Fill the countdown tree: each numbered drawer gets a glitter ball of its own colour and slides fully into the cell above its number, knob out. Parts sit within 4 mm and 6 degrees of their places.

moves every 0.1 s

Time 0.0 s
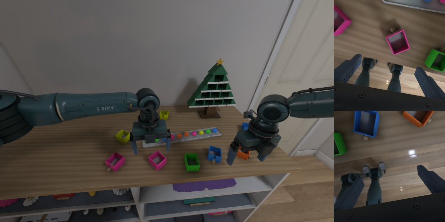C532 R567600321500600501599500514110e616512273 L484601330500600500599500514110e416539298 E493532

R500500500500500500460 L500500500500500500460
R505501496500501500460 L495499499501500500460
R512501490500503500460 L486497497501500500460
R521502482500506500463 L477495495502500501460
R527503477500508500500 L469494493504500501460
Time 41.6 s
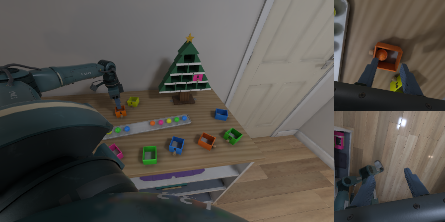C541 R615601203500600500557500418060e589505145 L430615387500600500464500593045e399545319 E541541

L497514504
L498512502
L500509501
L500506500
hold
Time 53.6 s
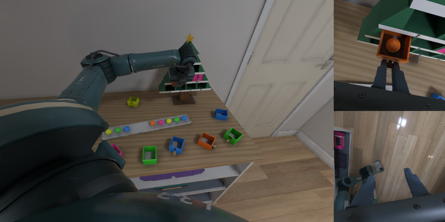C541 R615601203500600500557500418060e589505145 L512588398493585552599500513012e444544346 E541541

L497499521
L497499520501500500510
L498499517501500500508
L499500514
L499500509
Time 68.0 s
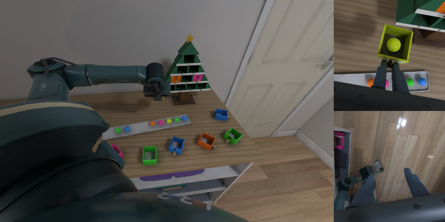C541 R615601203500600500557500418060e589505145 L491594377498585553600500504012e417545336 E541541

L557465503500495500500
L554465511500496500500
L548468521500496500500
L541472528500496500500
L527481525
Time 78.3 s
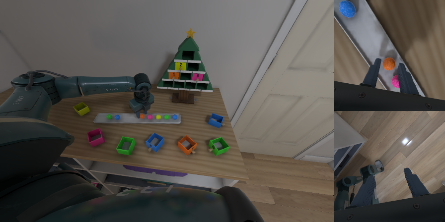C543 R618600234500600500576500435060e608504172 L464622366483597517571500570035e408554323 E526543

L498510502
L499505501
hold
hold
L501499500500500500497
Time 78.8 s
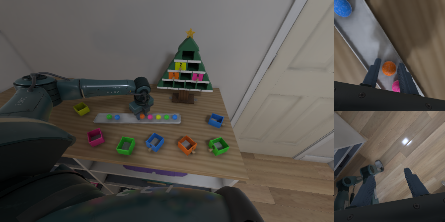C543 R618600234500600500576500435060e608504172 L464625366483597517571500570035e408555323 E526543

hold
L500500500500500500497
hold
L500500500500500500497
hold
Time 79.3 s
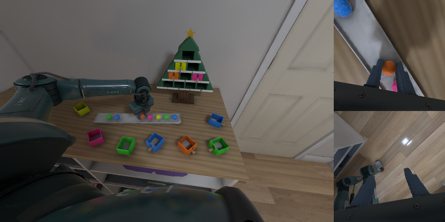C543 R618600234500600500576500435060e608504172 L464625366483597517571500570027e408555323 E526543

L500500500500500500497
hold
L500500500500500500497
hold
L500500500500500500497
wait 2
L501492498
L504484496499499500500
L512478489499493500500
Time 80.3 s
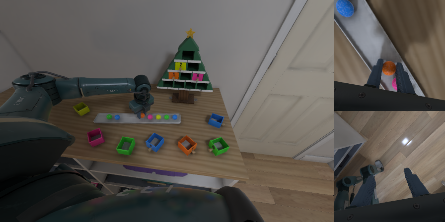C543 R618600234500600500576500435060e608504172 L465621365483597517571500571026e408554323 E526543

L522478481498485498500e512494508
L536482470498474496500e520496512
L547488460497463495500
L553491455497458494500
L555491455498455493500
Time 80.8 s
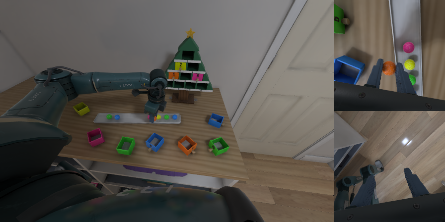C543 R617600234500600500576500435060e608504172 L485613349485599504527500596026e420554329 E526543

L557490454499454492500
L556491456501455492500
L553493458502457493500
L548495463502462494500e539506505
L535500473502471495500e528503503
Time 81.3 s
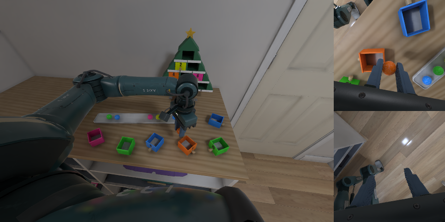C543 R618600234500600500576500435060e608504172 L514609326497600499450500587026e440559334 E526543

L522505483501481497500e519503501
L510505493501491498500e507503500
Le503504499
hold
hold
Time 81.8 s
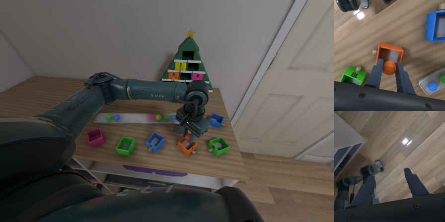C543 R618600234500600500576500435060e608504172 L520610321500600500436500577026e446560334 E526543

hold
hold
hold
L499500501
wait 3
L500506499500499500500
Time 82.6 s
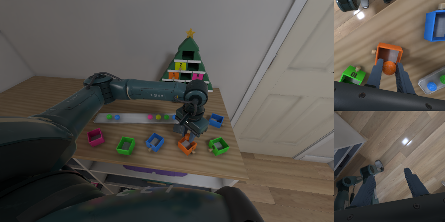C543 R618600234500600500576500435060e608504172 L520610322501600500436500577026e445560334 E526543

L499512498500498500500
L498519498
L498522499500499500500
L499523500
L500519500500499500500
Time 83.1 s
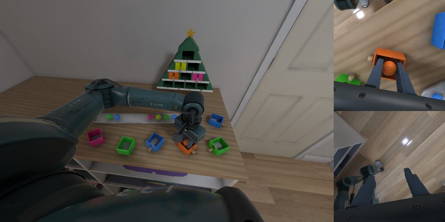C543 R618600234500600500576500435060e608504172 L519621321500600500434500575026e444565333 E526543

L500514499
L500509500500500500504
hold
L500501500
hold
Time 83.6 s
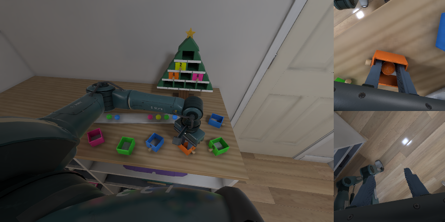C543 R618600234500600500576500435060e608504172 L519624321500600500434500575030e444567333 E526543

hold
hold
hold
hold
hold
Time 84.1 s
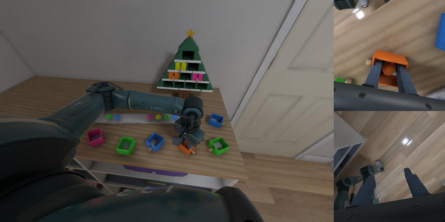C543 R618600234500600500576500435060e608504172 L519624321500600500434500575030e444567333 E526543

hold
hold
L500493499
L500486499
L500479500
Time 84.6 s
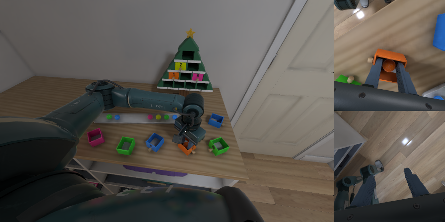C543 R618600234500600500576500435060e608504172 L519620321500600500434500575030e444565333 E526543

L501477500500501501500
L502482498499505502500
L503490496498512503500
L505497492495524508500
L508501487494537513510
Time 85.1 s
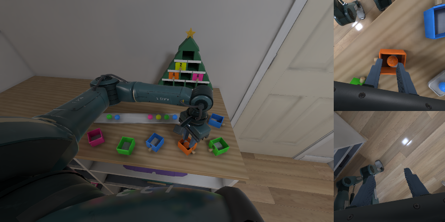C543 R618600234500600500576500435060e608504172 L521614318491600496456500590030e450561334 E526543

L511501485495545516500e545483500
L511501486497549517500e552471497
L512500488500550518500e556462492
L512500489503549517500e556458486
L512500491506546515500e549466482
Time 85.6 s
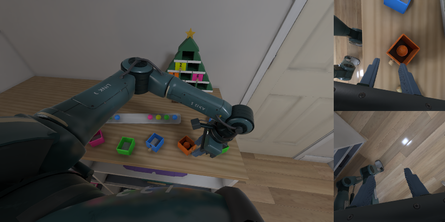C543 R617600234500600500576500435060e608504172 L527614311464592517543500590040e477547331 E526543

L512499493507541513500e540479481
L510500495506531509500e530483483
L507500497505519505500e518482488
L503499499502509502500e508489494
hold
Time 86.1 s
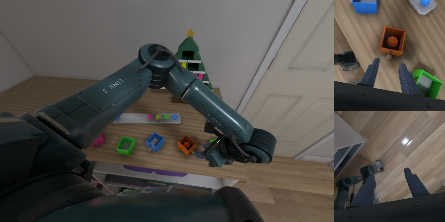C543 R618600234500600500576500435060e608504172 L531614310465585540576500566040e491536324 E526543

hold
hold
L497509503500499500486
L494517506
L492524509
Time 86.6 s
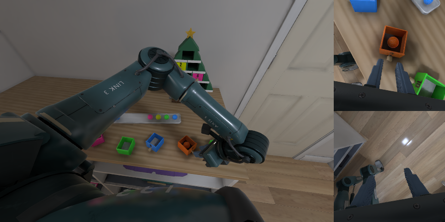C543 R618600234500600500576500435060e608504172 L529618311465585540575500566026e490538324 E526543

L492525510500500499500
L494519508
L497511504
L499504501
hold
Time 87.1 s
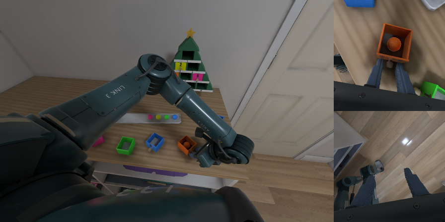C543 R618600234500600500576500435060e608504172 L527626314465585540575500566026e489543326 E526543

hold
L500500500500499500483
hold
L500500500500500500500
hold
hold
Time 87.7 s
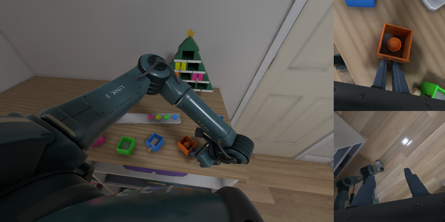C543 R618600234500600500576500435060e608504172 L527626314465585539575500567012e489543326 E526543

hold
L500500500500500500497
L500500500500500500497
L500500500500500500497
L500500500500500500497
L500500500500500500497
L500500500500500500497
L500500500500500500497
L500500500500500500497
L500500500500500500497
L500500500500500500497
L500498501500500500497
L500491506500503500497
L500483515500506500497
L501478534500513500504
L502477551500520500500
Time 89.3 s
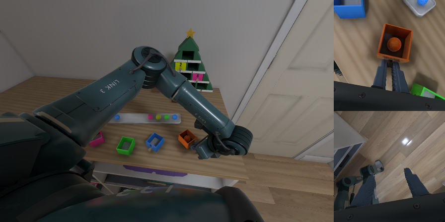C543 R618600234500600500576500435060e608504172 L527619321469585543581500559012e484537328 E526543

L501476563500524501500
L502475568501527500500
L502474569501528500500
L502475567500527500500
L503477568500526500500
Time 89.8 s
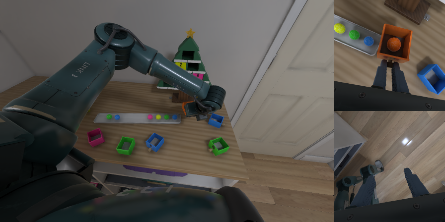C543 R618600234500600500576500435060e608504172 L528606356492585552599500515012e464527333 E526543

L503479566501523500500e475495503
L503485553501517500500e486497501
L503491536500510500500e494502501
L502496517500505501500e498504501
Le500501500
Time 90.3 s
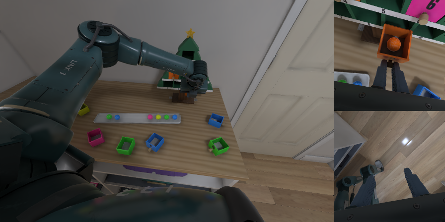C543 R618600234500600500576500435060e608504172 L529600380506585552599500488012e457527334 E526543

hold
hold
hold
hold
L500500501
L500500503500500499500
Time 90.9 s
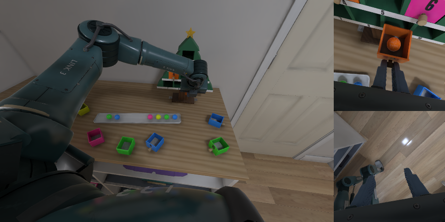C543 R618600234500600500576500435060e608504172 L529599381506585553599500488012e457527334 E526543

L501501504
L500501505
L501500506
L501500506
L501500505
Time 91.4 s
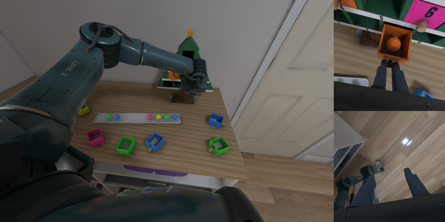C543 R618600234500600500576500435060e608504172 L529599384507585553599500488012e457528334 E526543

L500500504
L500500503
L500500502
hold
hold
L500500501
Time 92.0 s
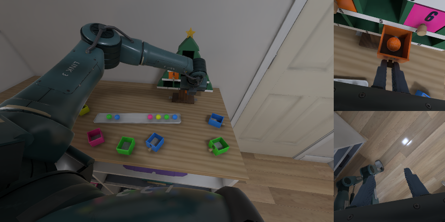C543 R618600234500600500576500435060e608504172 L529599385507585553599499488012e458528334 E526543

L501500506
L502501512500500501500
L502501519
L503501524
L503501524
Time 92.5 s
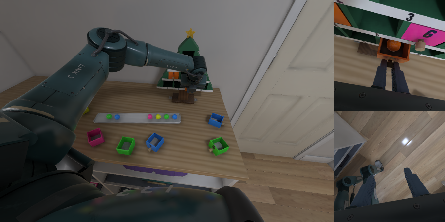C543 R618600234500600500576500435060e608504172 L530600392506585553599500488012e461531334 E526543

L503500520500500500510
L502500514500500500508
L501500509
hold
L500500501
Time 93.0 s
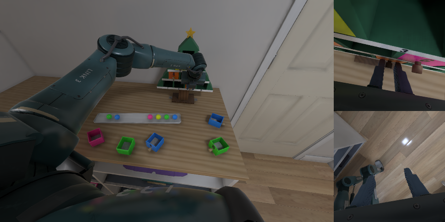C543 R618600234500600500576500435060e608504172 L531600399506585552599500488020e465534334 E526543

hold
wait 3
L499500494
L496501486499500499500
L487502477496496500500
L474503473491490500515
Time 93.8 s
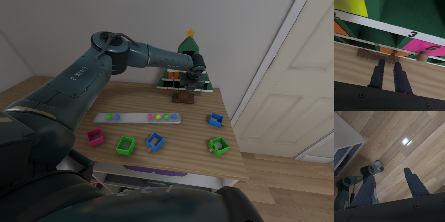C543 R618600234500600500576500435060e608504172 L528600394505586551600500490020e460532334 E526543

L458507472484482500500
L444510473478476499500
L436510473475473496500e454499500
L436510472475472494500
L437510472475471491500
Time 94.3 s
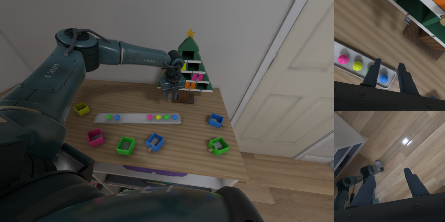C543 R618600234500600500576500435060e608504172 L500605379496599516595499532035e439531334 E526543

L440511473476472489500
L447515475479475489500
L458519478484479490500
L474517485490486492500
L486513492494492495500
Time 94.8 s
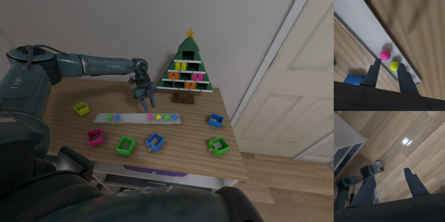C543 R618600234500600500576500435060e608504172 L476612367514598486574499567035e413539327 E526543

L495507496
L499502499499499500500
hold
hold
L501507498
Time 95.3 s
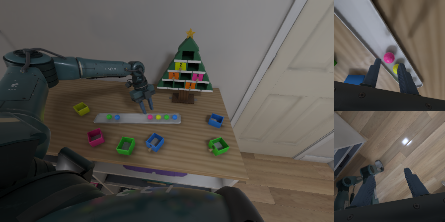C543 R618600234500600500576500435060e608504172 L474615366517597483571500570035e412540326 E526543

L503515497
L504521495
L505521496500499500500
L503516497
L502509499
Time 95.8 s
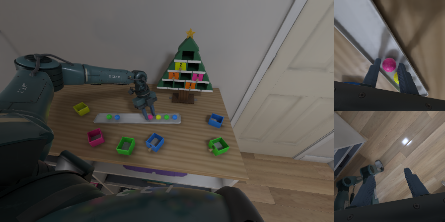C543 R618600234500600500576500435060e608504172 L476624364517597483570500571035e413543327 E526543

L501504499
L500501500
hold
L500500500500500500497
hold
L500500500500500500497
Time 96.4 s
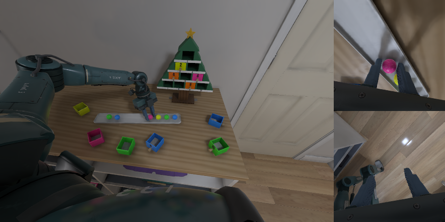C543 R618600234500600500576500435060e608504172 L476625364517597483570500571032e414544327 E526543

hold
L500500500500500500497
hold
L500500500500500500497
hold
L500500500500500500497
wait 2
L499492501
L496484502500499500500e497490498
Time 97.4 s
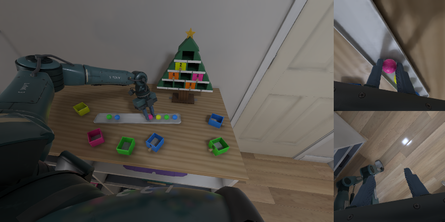C543 R618600234500600500576500435060e608504172 L476624364517597483570500571026e413543327 E526543

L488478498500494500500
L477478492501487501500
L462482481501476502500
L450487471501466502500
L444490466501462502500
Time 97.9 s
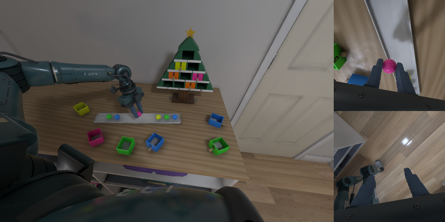C543 R618600234500600500576500435060e608504172 L461613357520598491543500590027e395540313 E526543

L443490465500460503500
L441491464499459504500
L441491464499460504500
L443492466499462503500
L448495469499465503500e487522436
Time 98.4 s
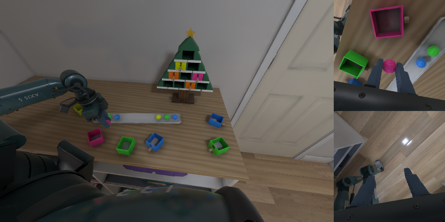C543 R618600234500600500576500435060e608504172 L430608338516599505472500596026e374551276 E526543

L462501477498474503500e494515455
L476505486498484502500e498507474
L488505494499493501500e499503487
hold
hold
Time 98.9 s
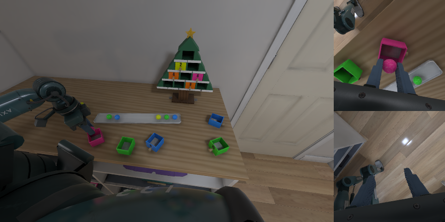C543 R618600234500600500576500435060e608504172 L419609331512599508447500585026e373556262 E526543

hold
hold
L499505500
L499511501
L499519502
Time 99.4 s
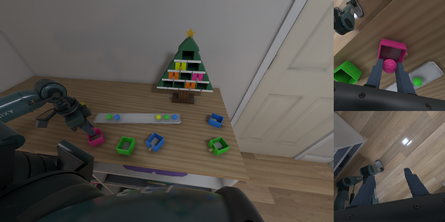C543 R618600234500600500576500435060e608504172 L418611331512599507447500585026e373556262 E526543

L499523501
L499522501
L500519500e500500502
L500513500e501503502
L500508500500500500504
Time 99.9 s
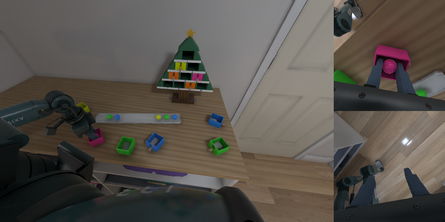C543 R618600234500600500576500435060e608504172 L418622331512599507447500585026e373555264 E526543

hold
L500501500
hold
hold
hold
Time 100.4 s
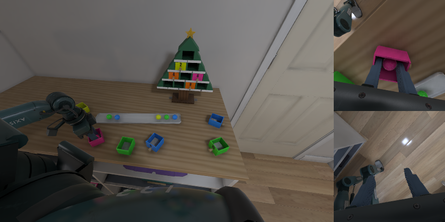C543 R618600234500600500576500435060e608504172 L418623331512599507447500585030e373555264 E526543

hold
L500496500
L500491500
L500483500
L500479500
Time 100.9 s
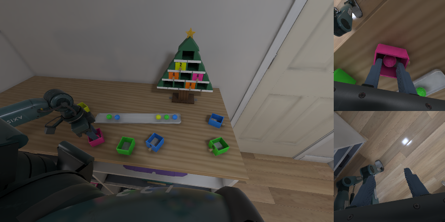C543 R618600234500600500576500435060e608504172 L418619331512599507447500585030e373555263 E526543

L500482499
L500487500
L499491503501506498500e500504497
L498492507503514495500e501505498
L495490513503527491500e501505503
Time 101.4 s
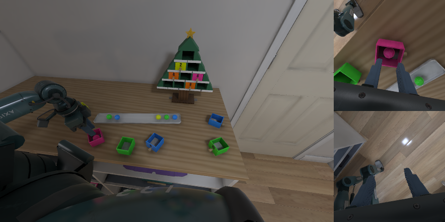C543 R618600234500600500576500435060e608504172 L418612333516598508455500590030e373556262 E526543

L492488519503538487510e501502512
L490490523502545484500e502497525
L488494523500549483500e505491541
L487501522497550482500e510483555
L486506520494548484500
